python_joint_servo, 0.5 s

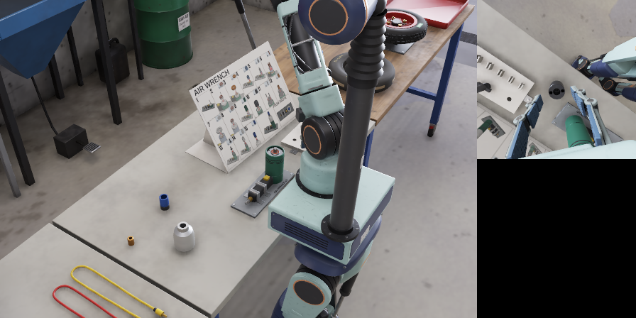R joints 27 38 -33 132 55 24 22, 220 -291 898, 0 0 -100, -77 64 0, 69. Torso joints 447. Base. Camera -408 1020 2029, 44 -64 -63, -83 -56 -1
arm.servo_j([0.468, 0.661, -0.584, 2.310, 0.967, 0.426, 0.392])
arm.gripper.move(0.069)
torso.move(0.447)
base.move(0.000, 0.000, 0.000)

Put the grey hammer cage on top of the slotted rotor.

arm.servo_j([0.589, 0.741, -0.442, 2.291, 1.096, 0.329, 0.266])
arm.gripper.move(0.065)
